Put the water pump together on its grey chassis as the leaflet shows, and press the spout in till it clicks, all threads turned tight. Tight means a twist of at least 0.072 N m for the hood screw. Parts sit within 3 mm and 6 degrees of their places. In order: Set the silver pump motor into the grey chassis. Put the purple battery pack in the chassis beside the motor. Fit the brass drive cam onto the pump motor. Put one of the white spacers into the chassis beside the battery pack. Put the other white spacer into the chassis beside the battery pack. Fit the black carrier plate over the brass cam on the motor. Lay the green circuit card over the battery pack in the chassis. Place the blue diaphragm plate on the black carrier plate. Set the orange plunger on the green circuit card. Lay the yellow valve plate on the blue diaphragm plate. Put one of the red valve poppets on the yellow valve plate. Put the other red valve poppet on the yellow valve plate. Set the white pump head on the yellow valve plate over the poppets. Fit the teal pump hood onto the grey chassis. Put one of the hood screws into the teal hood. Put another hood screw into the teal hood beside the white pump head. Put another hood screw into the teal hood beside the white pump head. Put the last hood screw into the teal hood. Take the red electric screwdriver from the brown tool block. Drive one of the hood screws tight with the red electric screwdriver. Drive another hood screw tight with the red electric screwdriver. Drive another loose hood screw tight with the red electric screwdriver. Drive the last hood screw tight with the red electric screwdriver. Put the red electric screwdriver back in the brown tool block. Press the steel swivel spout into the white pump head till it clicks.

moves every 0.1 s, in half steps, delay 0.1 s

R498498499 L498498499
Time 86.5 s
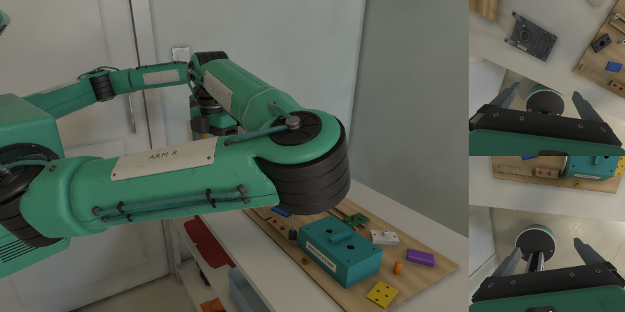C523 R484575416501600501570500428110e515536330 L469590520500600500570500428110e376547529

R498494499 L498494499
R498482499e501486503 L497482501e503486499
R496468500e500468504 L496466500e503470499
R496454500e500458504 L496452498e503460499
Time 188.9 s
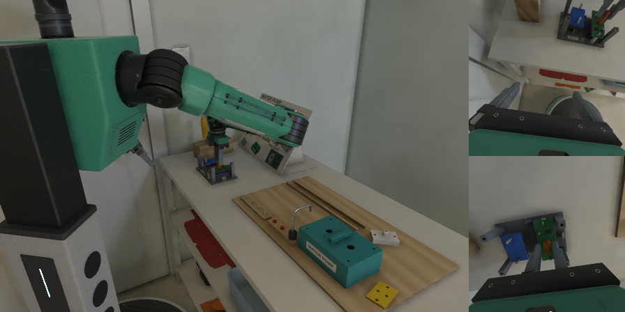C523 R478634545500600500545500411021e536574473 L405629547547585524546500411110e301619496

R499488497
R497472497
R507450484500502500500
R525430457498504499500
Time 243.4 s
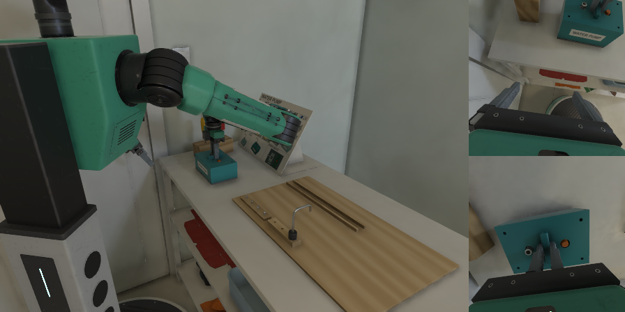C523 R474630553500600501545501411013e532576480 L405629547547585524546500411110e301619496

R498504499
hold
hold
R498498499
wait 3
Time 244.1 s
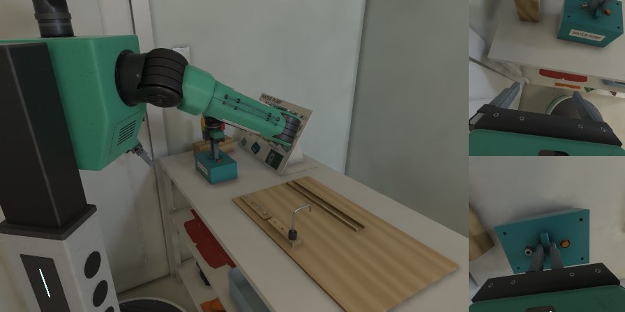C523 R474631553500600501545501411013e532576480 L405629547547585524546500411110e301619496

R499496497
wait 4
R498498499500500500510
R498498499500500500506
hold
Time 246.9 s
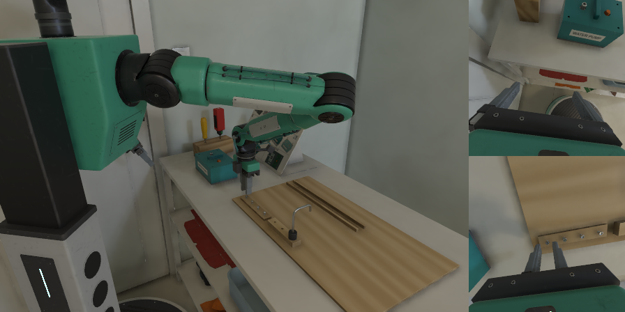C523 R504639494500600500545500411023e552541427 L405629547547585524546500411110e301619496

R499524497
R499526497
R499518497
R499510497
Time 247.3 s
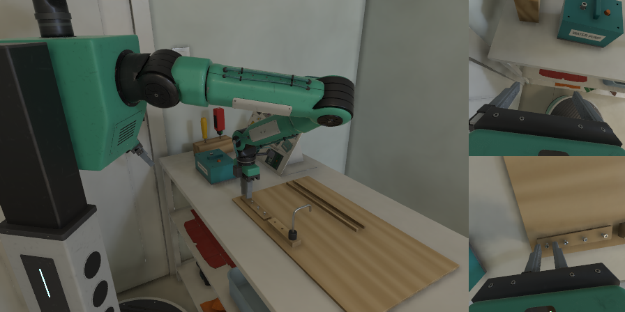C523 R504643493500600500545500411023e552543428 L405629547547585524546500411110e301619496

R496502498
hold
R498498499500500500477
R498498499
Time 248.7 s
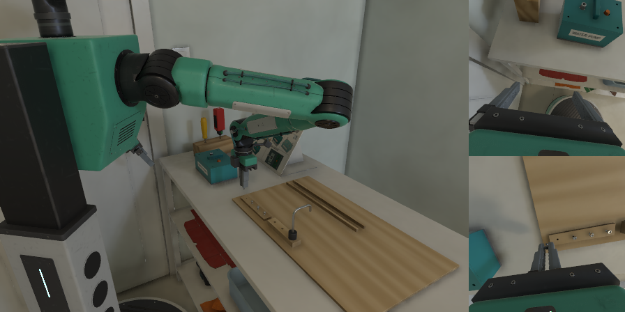C523 R502635503500600500545500411008e552547433 L405629547547585524546500411110e301619496

R465456626e475568607
R465458620
R470464605
R475474583
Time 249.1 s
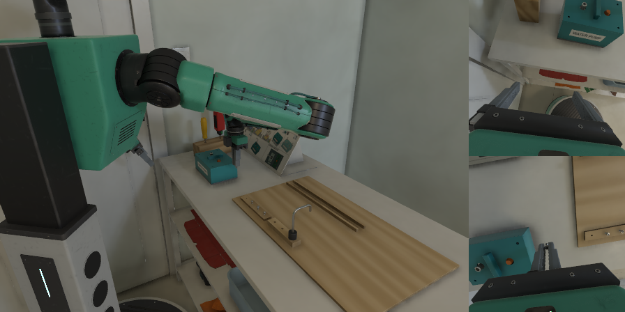C523 R495626529500600500545500411008e547562453 L405629547547585524546500411110e301618496

R484492552
R491508525
R498512505
hold
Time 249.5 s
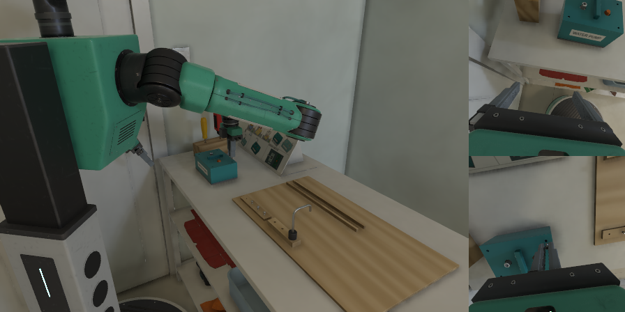C523 R491625542500600500545500411008e543567464 L405629547547585524546500411110e301619496

hold
hold
R498502499
R498506499
hold
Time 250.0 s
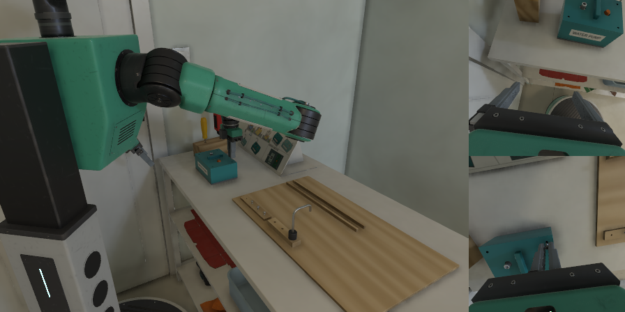C523 R491626542500600500545500411008e543567464 L405629547547585524546500411110e301619496

hold
hold
R496500498
hold
R499502497500498500500
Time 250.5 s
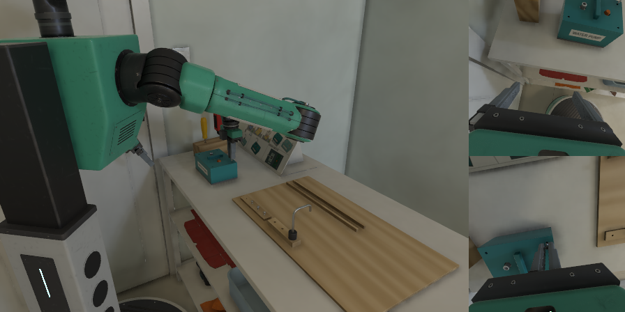C523 R491626542500600500545500411008e542567464 L405629547547585524546500411110e301619496

R499506497
R499508497
R498508499
R498506499
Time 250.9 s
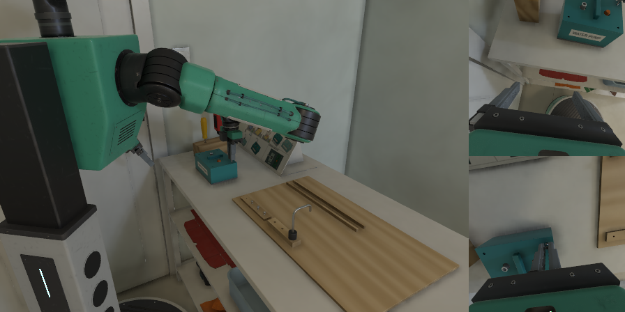C523 R491628542500600500546500411008e542568464 L405629547547585524546500411110e301619496

R499506497
R499506497
R498508499
hold
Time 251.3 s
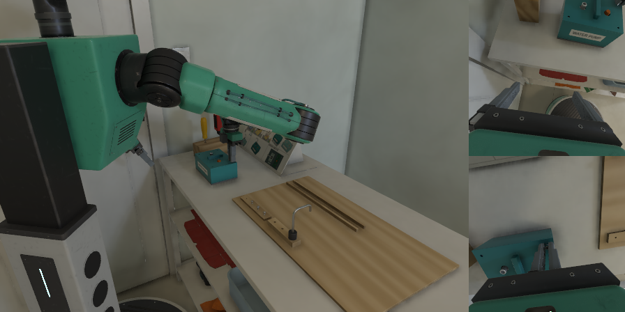C523 R491630542500600500546500411008e542568464 L405629547547585524546500411110e301619496

R496504498
hold
hold
R498498499
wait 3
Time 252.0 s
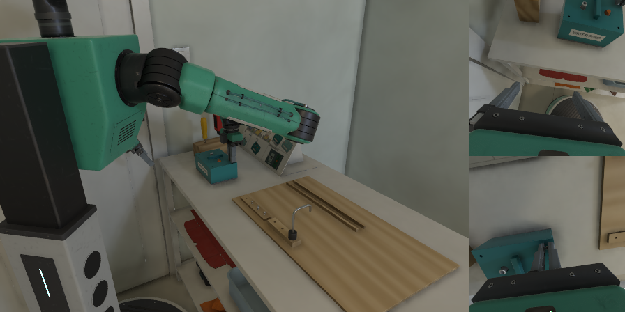C523 R492630542500600500546500411008e542568464 L405629547547585524546500411110e301619496

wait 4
R498498499500500500510
R498498499500500500507
hold
hold
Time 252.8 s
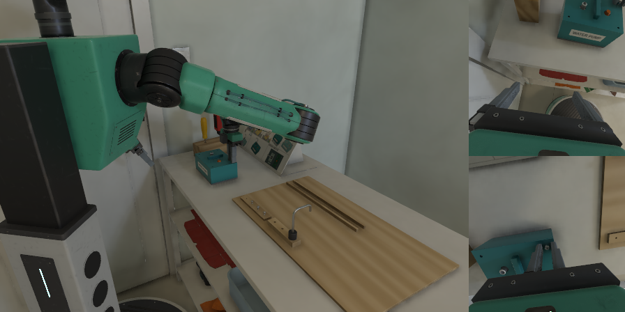C523 R492630542500600500546500411018e542568464 L405629547547585524546500411110e301619496

R497494497
R497480497
R501470487
R513476451
R526492411
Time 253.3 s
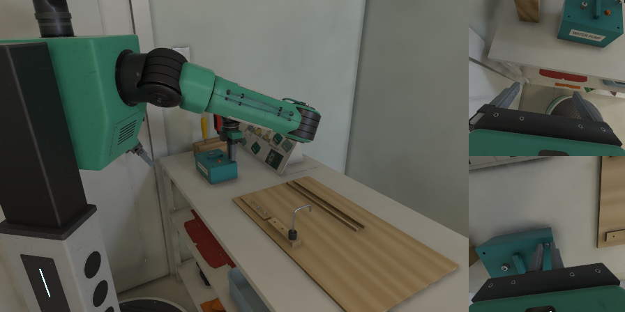C523 R492627541500600500546500411015e543567464 L405629547547585524546500411110e301619496

R535508384
R536518376500502500508
R535524374
R535526375
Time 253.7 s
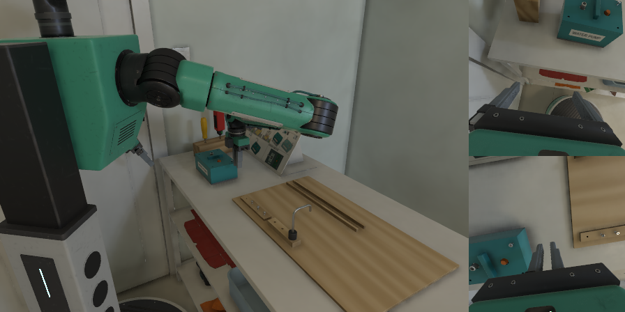C523 R498628520500600500545500411022e550556444 L405629547547585524546500411110e301619496

R534526377
R532522385
R528520401
R520518424
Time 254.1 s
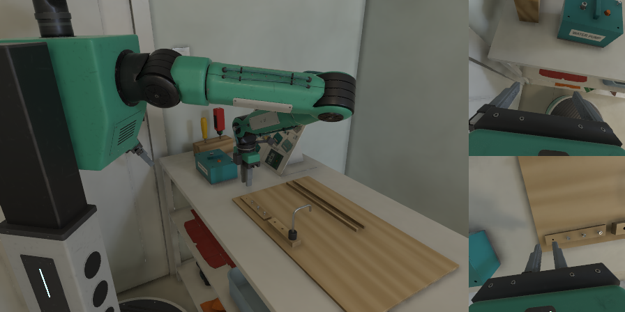C523 R506634495500600500545500411023e553538426 L405629547547585524546500411110e301618496

R510520456
R504520482
R500514496
hold
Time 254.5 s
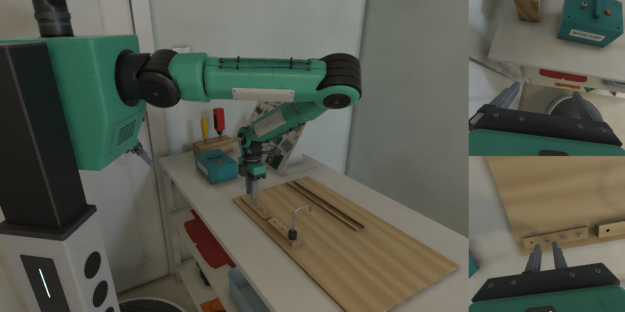C523 R509638485500600500545500411023e552531422 L405629547547585524546500411110e301618496

hold
R498498499
R498510499
R498522499
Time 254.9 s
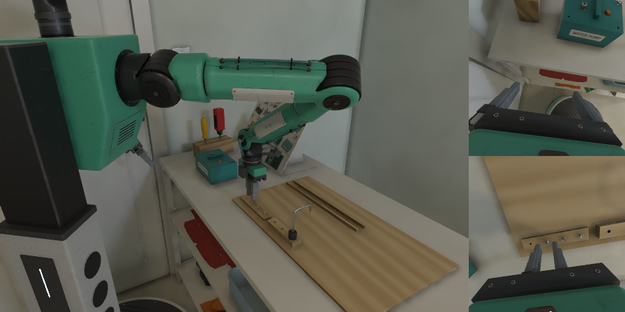C523 R509639485500600500545500411023e552531422 L405629547547585524546500411110e301618496

R499526497
R499520497
hold
hold
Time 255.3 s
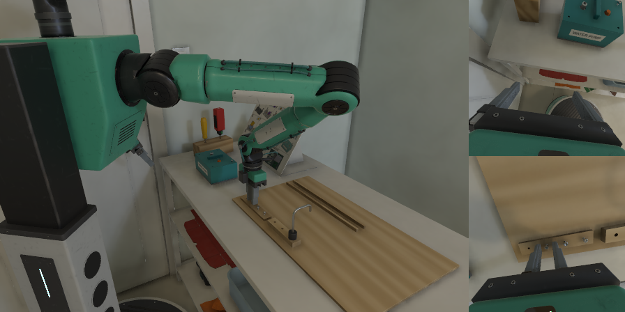C523 R509644485500600500545500411023e552535423 L405629547547585524546500411110e301618496

R498498499
R498498499500500500477
hold
hold
hold
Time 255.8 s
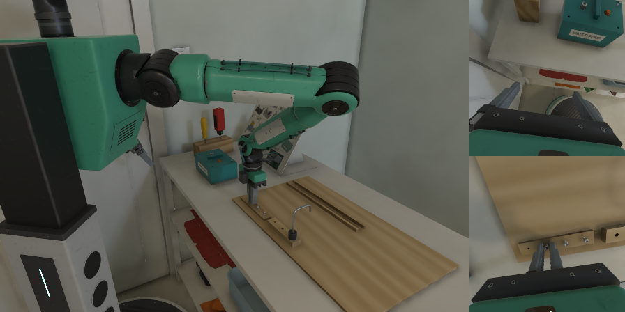C523 R509644485500600500545500411008e552535423 L405629547547585524546500411110e301618496

hold
hold
R498480499
R494458504
R480438526
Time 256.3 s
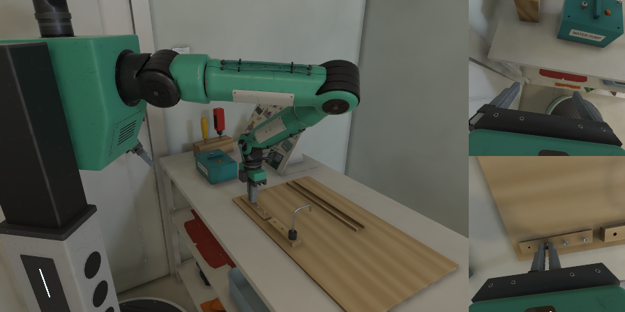C523 R509642485500600500545500411008e552534423 L405629547547585524546500411110e301619496

R461430555
R441442586
R428462604
R424474613e486618603
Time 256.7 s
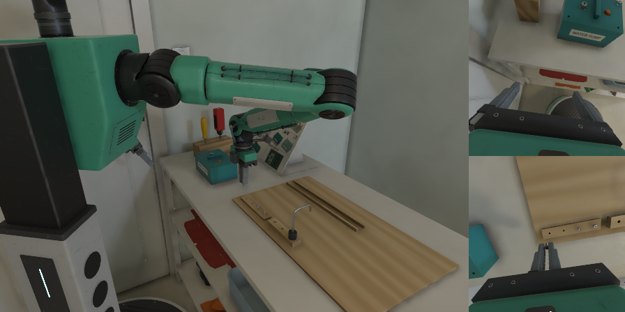C523 R500630497500600500545500411008e553538427 L405629547547585524546500411110e301618496

R422472614
R423472612
R422472610
R423472611
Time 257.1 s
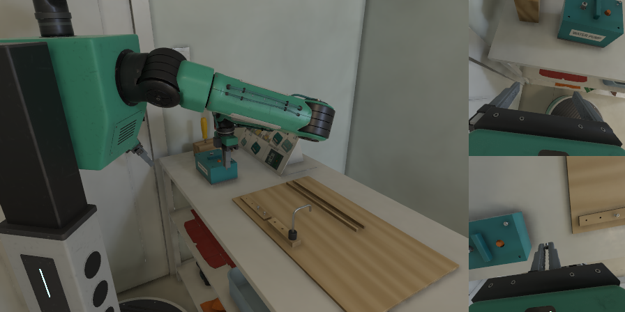C523 R485625521500600499545500411008e548561449 L405629547547585524546500411110e301618496

R423472611501498498500
R423474611
R423474611
R425476607
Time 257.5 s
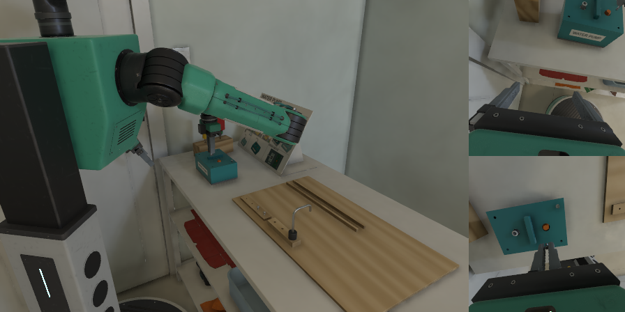C523 R469619544500600499545499411008e535573476 L405629547547585524546500411110e301618496

R428482600
R445508576
R466536548
R487544520
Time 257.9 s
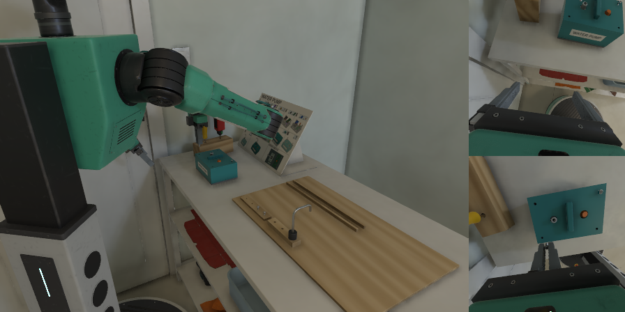C523 R456618563500600499545499411008e520576496 L405629547547585524546500411110e301618496

R497534503
R502518496
hold
hold
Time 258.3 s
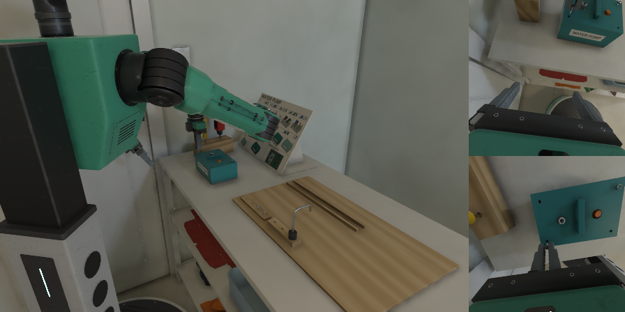C523 R455625565500600500545500411008e518578497 L405629547547585524546500411110e301618496

hold
hold
R501498498
hold
R501498498
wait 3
R499504497
R499508497
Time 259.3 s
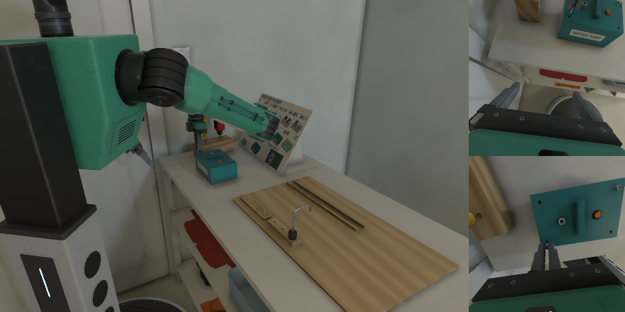C523 R455625565500600500545500411008e518578497 L405629547547585524546500411110e301618496

R499508497
R501502498502500501500
hold
hold
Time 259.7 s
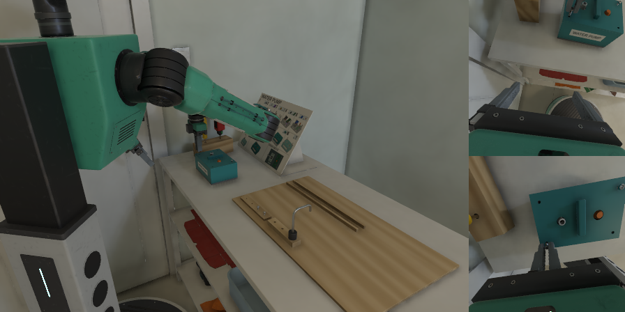C523 R455626565500600500545500411008e518579497 L405629547547585524546500411110e301618496

hold
R496500498
R496502498
R499504497
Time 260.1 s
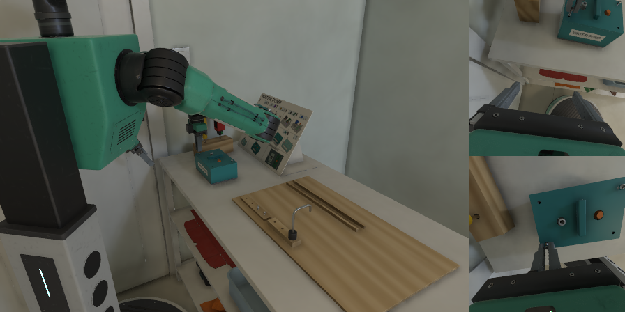C523 R455626565500600500545500411008e518579496 L405629547547585524546500411110e301618496

R499506497
R499508497
R498508499
R501506498
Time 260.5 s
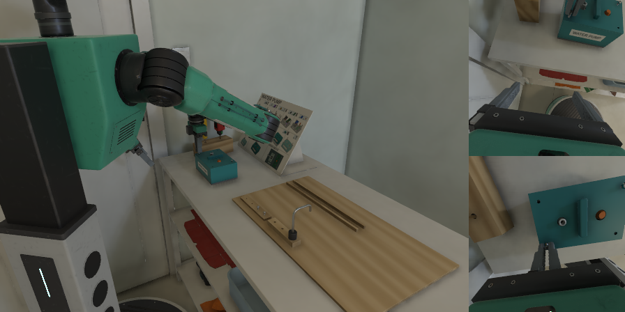C523 R455628565500600500545500411008e518580496 L405629547547585524546500411110e301618496

R501506498
R501508498
R498506499
R498504499
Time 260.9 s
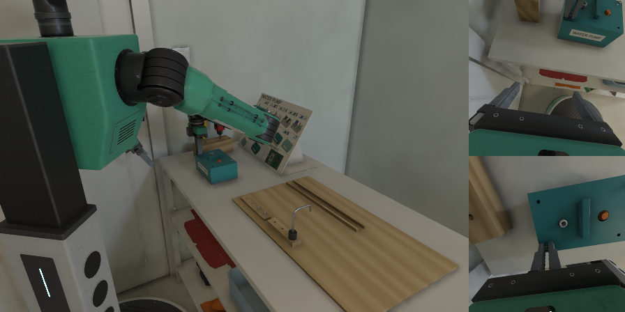C523 R455630565500600500545500411008e518580496 L405629547547585524546500411110e301618496

hold
hold
R498498499
hold
hold
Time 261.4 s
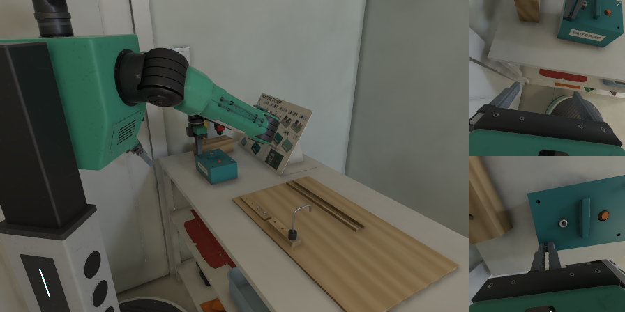C523 R455630565500600500545500411008e518580496 L405629547547585524546500411110e301618496

hold
R499498497
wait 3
R498498499500500500510
R498498499500500500507
hold
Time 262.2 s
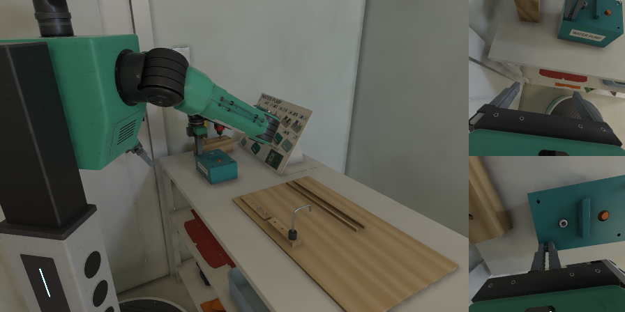C523 R455630565500600500545500411009e518580496 L405629547547585524546500411110e301618496

hold
R501494498
R501478498
R505462489
